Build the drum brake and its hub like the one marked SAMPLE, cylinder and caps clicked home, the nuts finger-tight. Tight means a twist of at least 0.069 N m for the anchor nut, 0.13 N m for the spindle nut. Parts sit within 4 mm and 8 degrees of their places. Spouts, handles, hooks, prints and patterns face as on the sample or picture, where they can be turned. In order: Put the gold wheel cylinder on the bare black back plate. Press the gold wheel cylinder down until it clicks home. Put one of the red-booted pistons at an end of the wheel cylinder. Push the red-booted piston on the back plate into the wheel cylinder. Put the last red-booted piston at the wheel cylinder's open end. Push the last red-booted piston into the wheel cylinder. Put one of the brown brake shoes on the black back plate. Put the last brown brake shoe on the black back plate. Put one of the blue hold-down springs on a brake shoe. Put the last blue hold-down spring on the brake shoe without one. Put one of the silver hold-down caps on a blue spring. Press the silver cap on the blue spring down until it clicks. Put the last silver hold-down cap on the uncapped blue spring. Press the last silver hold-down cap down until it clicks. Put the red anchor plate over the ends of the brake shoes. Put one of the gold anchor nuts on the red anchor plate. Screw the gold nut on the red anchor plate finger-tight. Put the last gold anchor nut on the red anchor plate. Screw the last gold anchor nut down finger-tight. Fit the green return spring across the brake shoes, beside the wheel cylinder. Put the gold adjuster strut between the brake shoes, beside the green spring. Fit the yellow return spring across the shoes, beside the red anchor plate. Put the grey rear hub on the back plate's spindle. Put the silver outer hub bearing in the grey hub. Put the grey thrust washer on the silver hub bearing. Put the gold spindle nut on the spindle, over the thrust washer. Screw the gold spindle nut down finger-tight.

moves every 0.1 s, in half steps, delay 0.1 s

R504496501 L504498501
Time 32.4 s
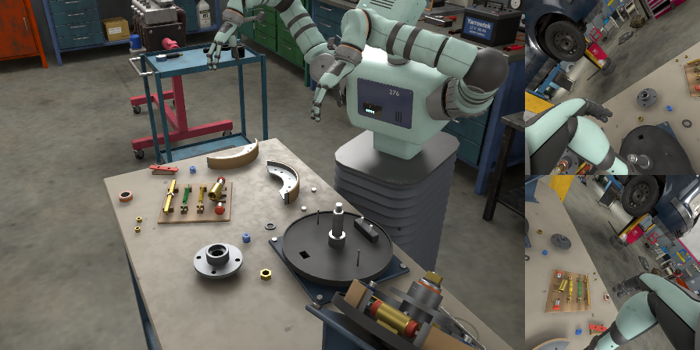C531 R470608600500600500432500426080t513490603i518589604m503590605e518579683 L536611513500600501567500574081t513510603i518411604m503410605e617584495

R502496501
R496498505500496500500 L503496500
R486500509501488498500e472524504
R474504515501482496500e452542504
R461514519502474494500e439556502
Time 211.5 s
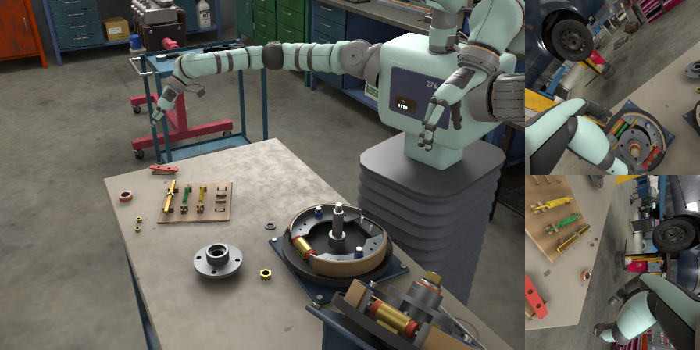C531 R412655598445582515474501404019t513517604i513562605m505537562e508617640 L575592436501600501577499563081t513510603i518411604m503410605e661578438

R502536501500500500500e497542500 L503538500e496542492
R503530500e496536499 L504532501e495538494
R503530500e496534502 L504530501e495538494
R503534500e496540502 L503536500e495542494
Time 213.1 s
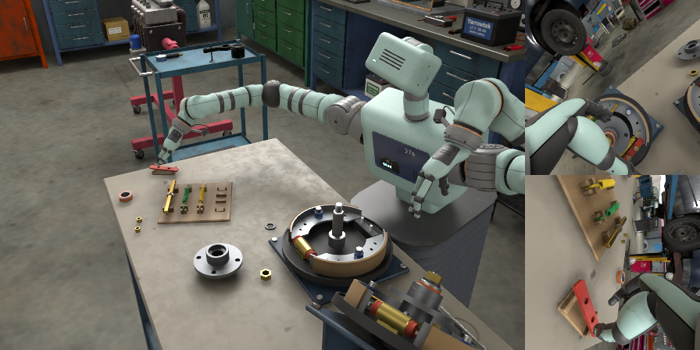C531 R412689598445582515474501403019t513517604i513562605m505537562e507651644 L575626436501600501577499563081t513510603i518411604m503410605e656618431

hold
L504500501
hold
hold
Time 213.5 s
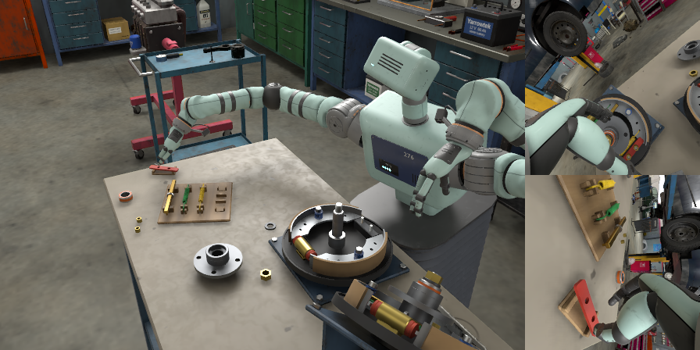C531 R412689598445582515474500403019t513517604i513562605m505537562e507653644 L576626437500600500578500563081t513510603i518411604m503410605e656619431

R503508500 L501500498
R503518500500500503500
R503522500
R503522502
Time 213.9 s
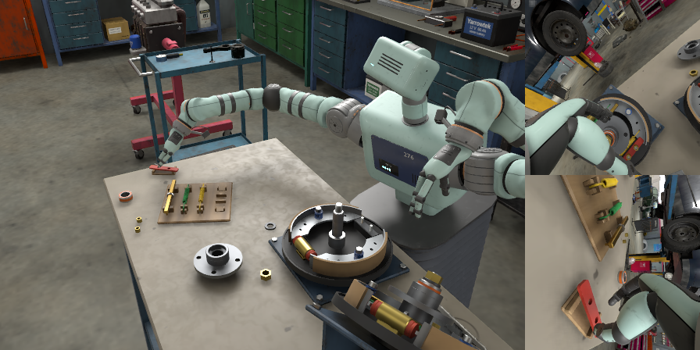C531 R412691598445582515474500403019t513517604i513562605m505537562e507655644 L576626436500600500578500563081t513510603i518411604m503410605e656619431

R504522501
R503518500
R503508500
hold
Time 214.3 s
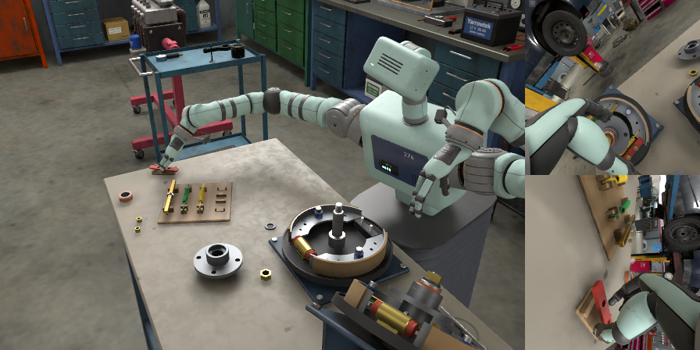C531 R412696598444582515474500403019t513517604i513562605m505537562e507658644 L576626436500600500578500563081t513510603i518411604m503410605e656619431

hold
Rt500502500i500498500
Rt500504500i500496500
Rt500504500
Rt500504500i500496500
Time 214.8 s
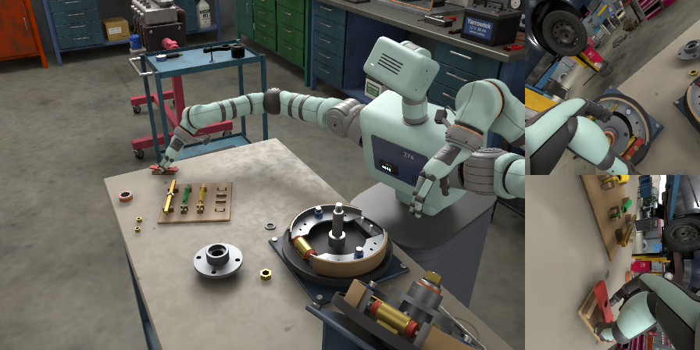C531 R412696598444582515474500403016t513520604i513559605m505537562e507658644 L576626436500600500578500563081t513510603i518411604m503410605e656619431

Rt500504500i500496500
Rt500504500i500496500
Rt500504500i500496500
Rt500504500i500496500
Rt500502500i500498500
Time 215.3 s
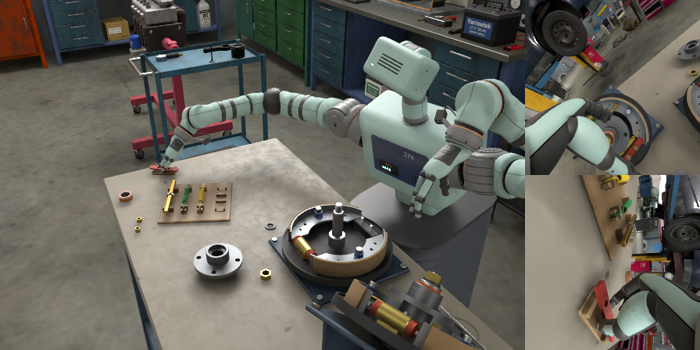C531 R412697598444582515474500403008t513525605i513554605m505537562e507658644 L576626436500600500578500563081t513510603i518411604m503410605e656619431

Rt500504499i500496499
Rt501509497i502491497m500500497
Rt501513496i502487496
Ri502488496
Rt501513496i502487496m500500497
Ri502488496
Rm500500497
hold
